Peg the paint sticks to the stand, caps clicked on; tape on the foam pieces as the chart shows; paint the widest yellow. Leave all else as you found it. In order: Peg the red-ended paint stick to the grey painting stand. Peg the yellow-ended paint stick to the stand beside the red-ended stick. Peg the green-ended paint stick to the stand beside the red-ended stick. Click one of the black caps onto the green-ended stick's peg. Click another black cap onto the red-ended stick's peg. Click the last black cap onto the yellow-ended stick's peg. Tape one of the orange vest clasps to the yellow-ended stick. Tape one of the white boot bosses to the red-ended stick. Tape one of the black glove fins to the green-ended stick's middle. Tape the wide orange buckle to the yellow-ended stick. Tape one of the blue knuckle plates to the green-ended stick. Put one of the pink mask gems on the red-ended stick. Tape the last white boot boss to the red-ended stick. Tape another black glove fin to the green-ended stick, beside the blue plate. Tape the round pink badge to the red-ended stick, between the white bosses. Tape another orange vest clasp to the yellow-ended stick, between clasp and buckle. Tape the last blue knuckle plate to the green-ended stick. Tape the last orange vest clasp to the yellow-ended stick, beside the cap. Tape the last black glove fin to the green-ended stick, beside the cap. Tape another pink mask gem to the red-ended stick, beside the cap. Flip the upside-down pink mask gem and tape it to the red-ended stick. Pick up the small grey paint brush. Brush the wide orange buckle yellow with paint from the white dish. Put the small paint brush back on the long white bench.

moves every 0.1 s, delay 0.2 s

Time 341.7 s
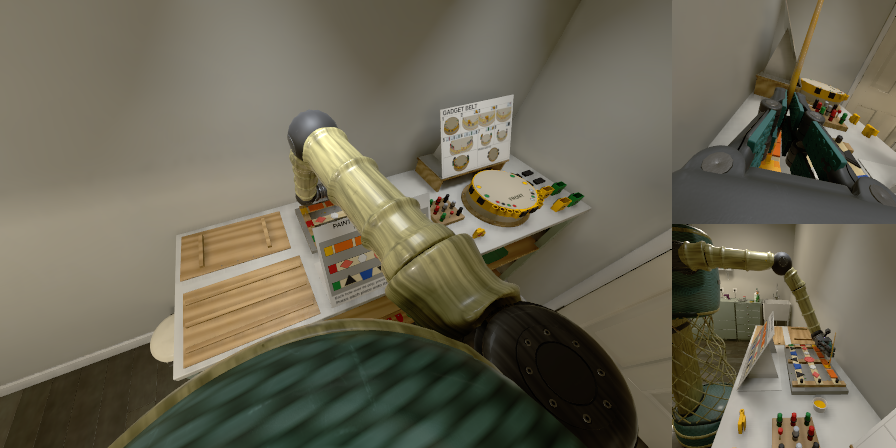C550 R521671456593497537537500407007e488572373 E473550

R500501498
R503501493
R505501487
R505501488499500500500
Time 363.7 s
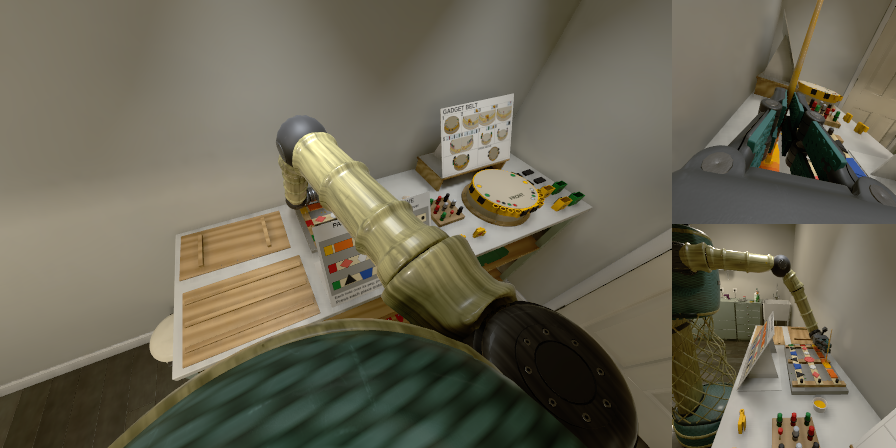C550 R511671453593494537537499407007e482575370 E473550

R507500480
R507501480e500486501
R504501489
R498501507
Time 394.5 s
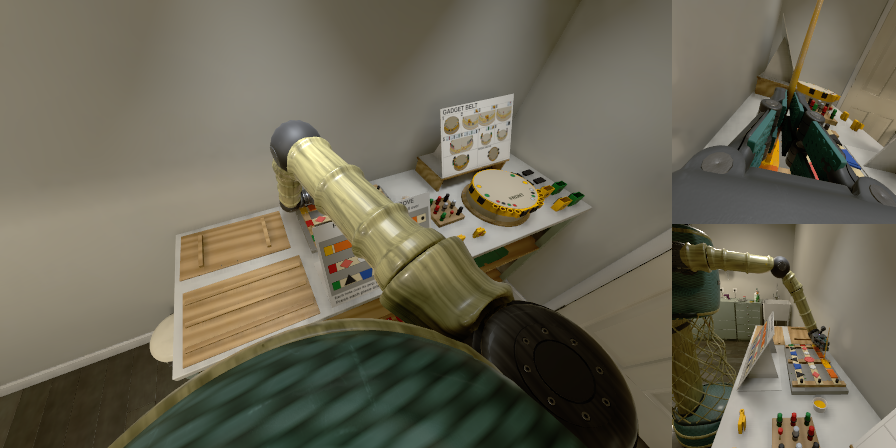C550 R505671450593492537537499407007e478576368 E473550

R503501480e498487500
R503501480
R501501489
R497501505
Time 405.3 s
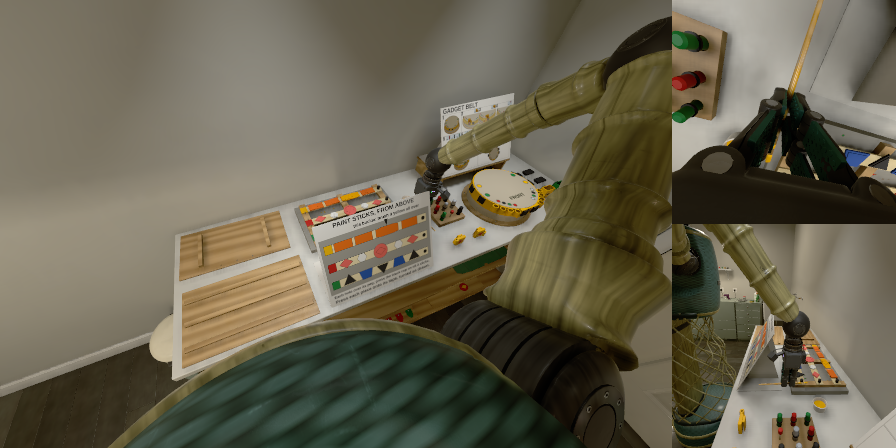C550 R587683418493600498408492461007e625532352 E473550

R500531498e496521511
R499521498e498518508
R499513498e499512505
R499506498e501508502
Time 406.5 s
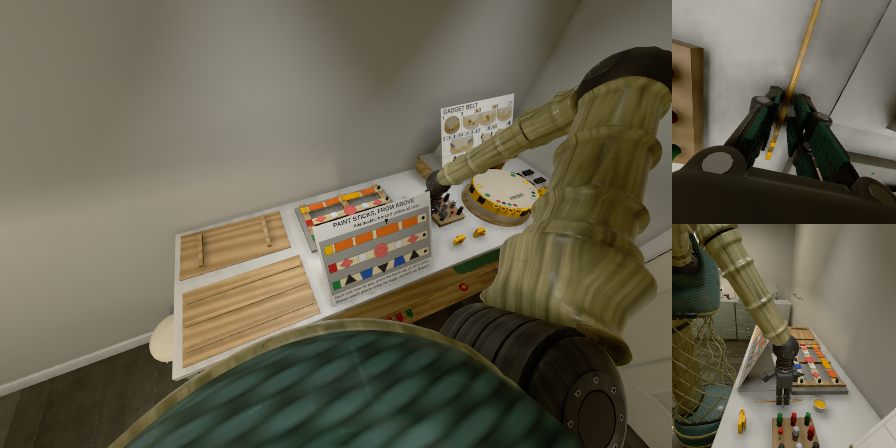C550 R589698416493600499408493462019e623541357 E473550

R499482500500500500530
R498465500
R496453501500498500500e510472481
R489449507500489500500
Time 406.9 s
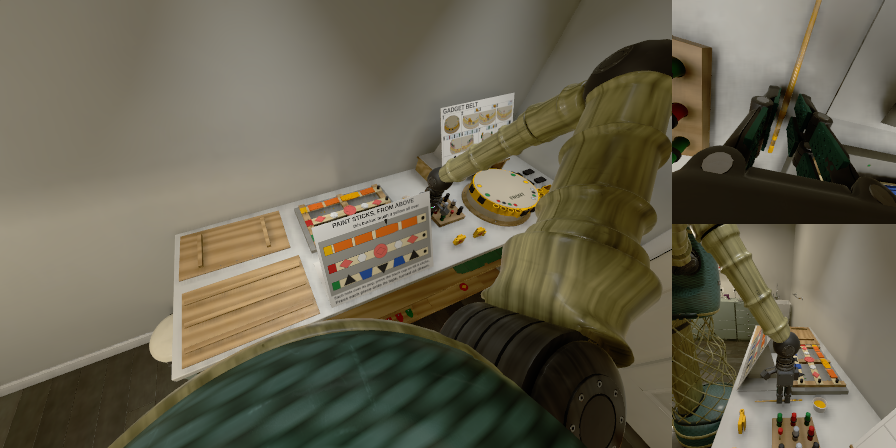C550 R588693415493600499408493462025e623538355 E473550

R482453513500480499540
R476460520500473498540
R473466524501468497540e494498504
R473470524501466498526
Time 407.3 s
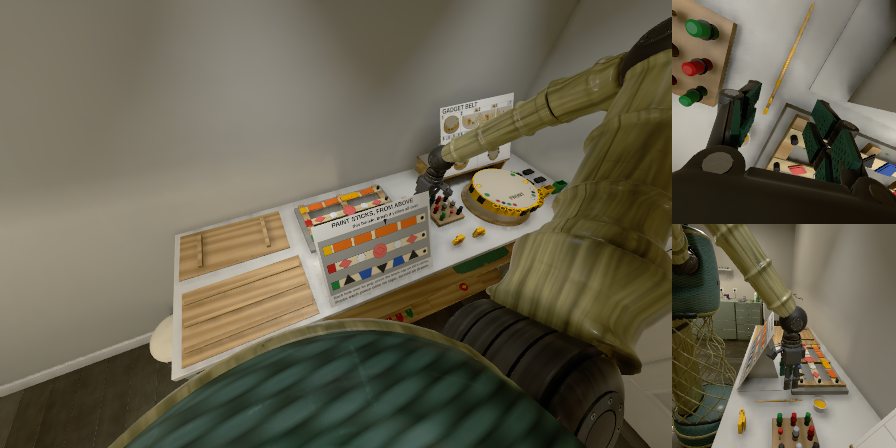C550 R582671421494600498420494440086e624526349 E473550

R474470524501466498500
R474470524502467499500
R475472524502469499500e490499507
R480478519502475499500e492500506
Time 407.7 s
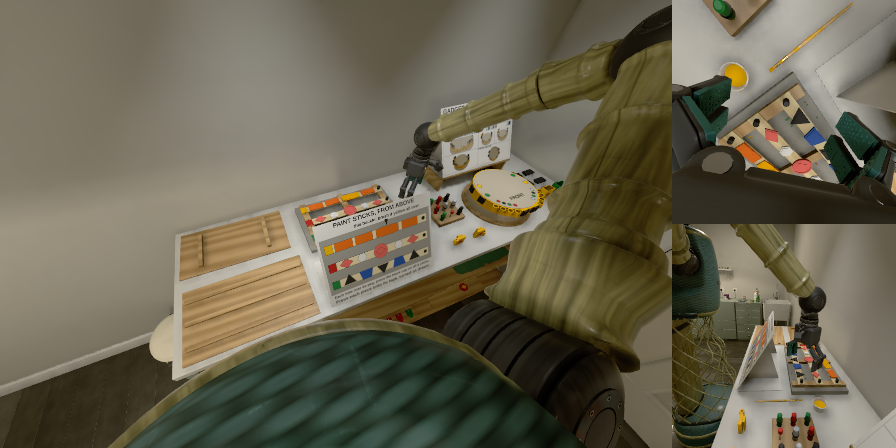C550 R571658432499600498460498408112e621526353 E473550

R485484512501482499500e494499504
R492491505501491500500
hold
hold
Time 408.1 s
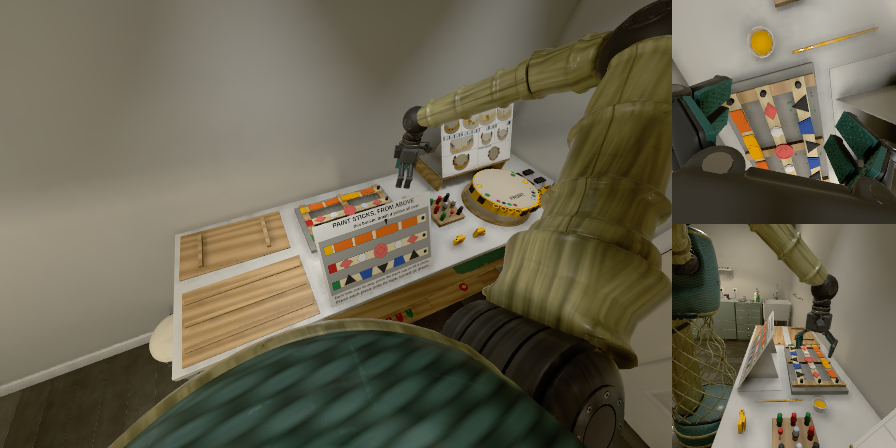C550 R565651437500600500486500401112e618526354 E473550

hold
hold
hold
R498498499
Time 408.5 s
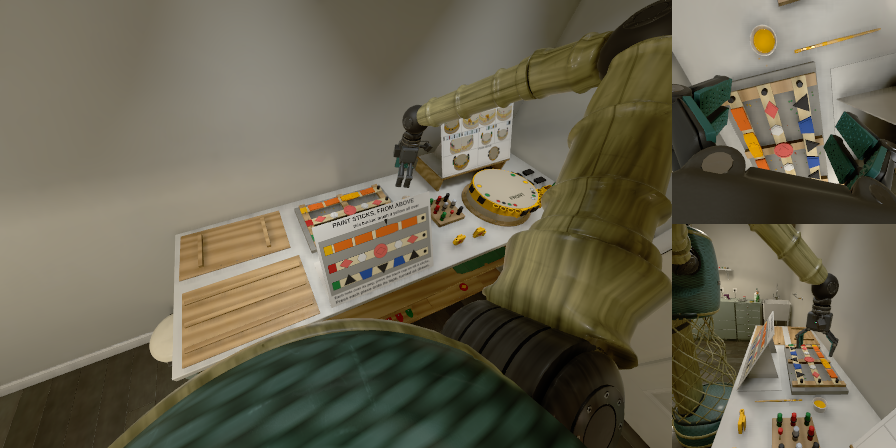C550 R565651438500600500487500401112e618526354 E473550

R498498499
R498499499
hold
hold
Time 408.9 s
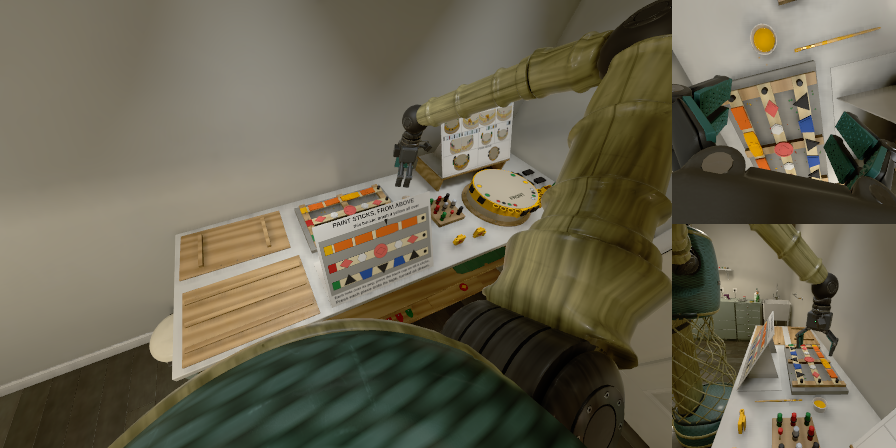C550 R564651438500600500486500401112e618525354 E473550

hold
hold
hold
hold
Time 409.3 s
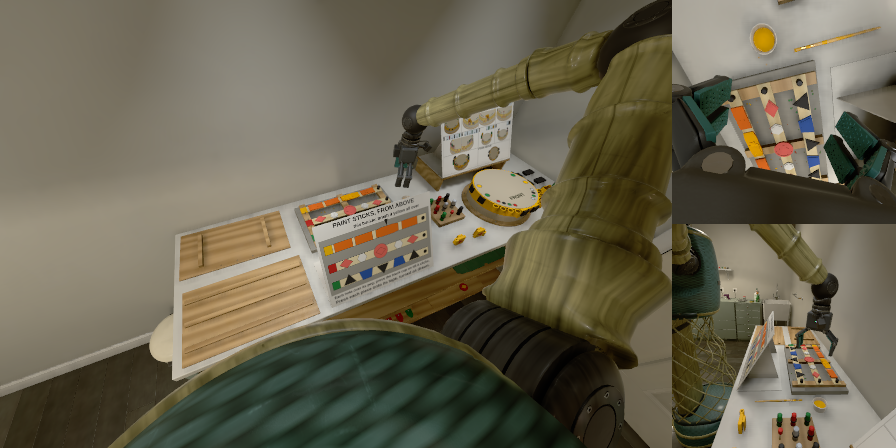C550 R564651437500600500486500401112e618525354 E473550

hold
hold
hold
hold
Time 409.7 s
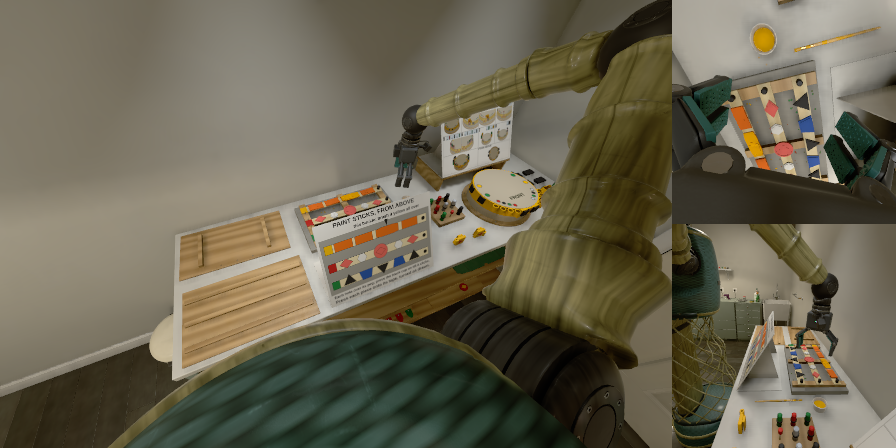C550 R564651437500600500486500401112e618525354 E473550

hold
hold
hold
hold
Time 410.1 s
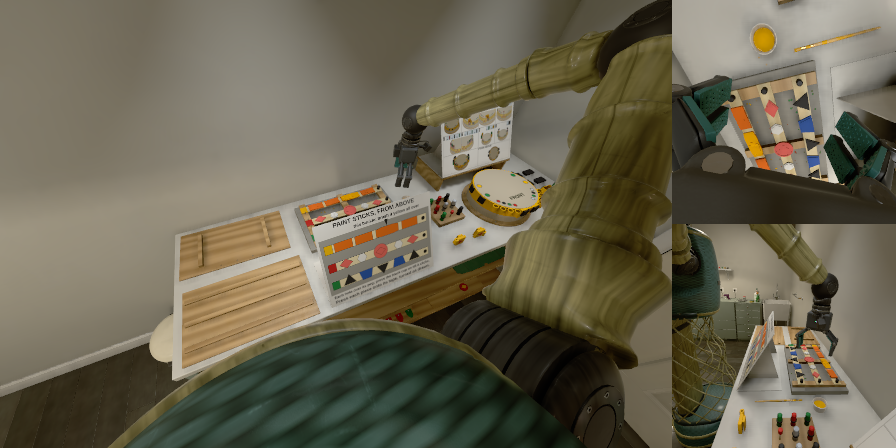C550 R564651437500600500486500401112e618525354 E473550

hold
hold
hold
hold
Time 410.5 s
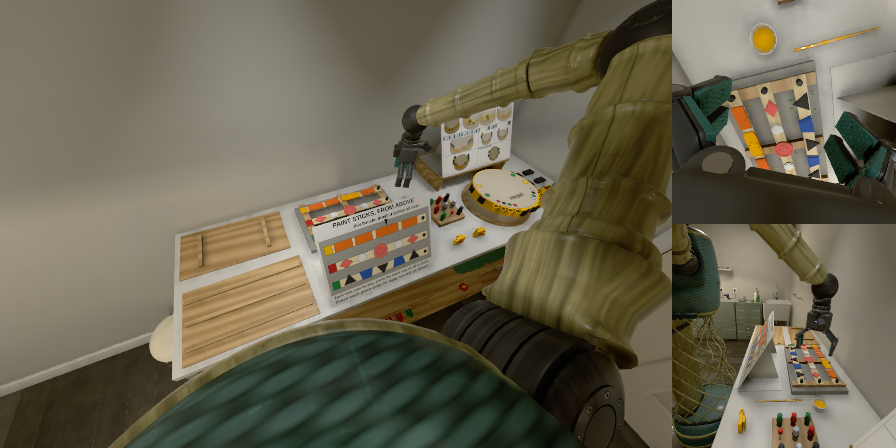C550 R564651437500600500486500401112e618525354 E473550

done
